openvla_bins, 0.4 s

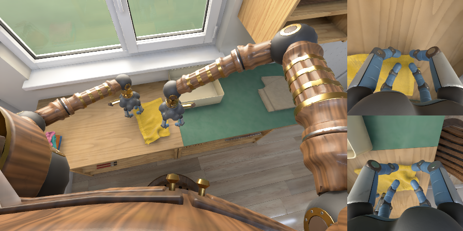R -13 27 907, -3 47 88, -60 70 -40, 55, tips 0 -37 179, 37 0 179, 0 38 179, -38 0 179. L -267 -31 1034, -4 49 87, -94 -32 13, 40, tips 0 30 179, 29 0 179, 0 -29 179, -29 0 179. Base. Camera 1777, 0 -47 -88

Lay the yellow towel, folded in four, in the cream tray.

128 128 128 128 128 128 72 128 128 128 128 128 128 128 128 128 128 128 128 128 136 141 128 128 128 52 128 128 128 128 128 128 128 128 128 128 128 128 128 128 128
